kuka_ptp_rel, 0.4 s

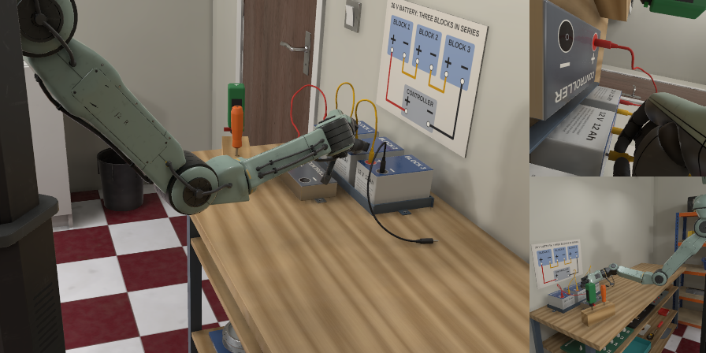R joints 40 32 70 59 -51 -127, 772 -391 962, 74 -51 -43, 61 78 13, 0, tips 17 44 128, 25 66 131, 8 54 76, -14 52 67. Torso joints 636. Base. Camera -733 -627 1530, 87 28 -40, 32 -95 4

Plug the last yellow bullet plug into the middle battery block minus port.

PTP_REL {A1 -0.10, A2 0.09, A3 1.10, A4 -0.78, A5 -0.57, A6 1.52}
GRIP(6.5)
SET_thumb({thumb_x -2.0, thumb_y -26.0, thumb_z 12.7})
SET_index({index_x -5.2, index_y 30.7, index_z 14.0})
SET_middle({middle_x -1.0, middle_y -0.4, middle_z 12.0})
SET_ring({ring_x 0.0, ring_y -4.1, ring_z 11.5})
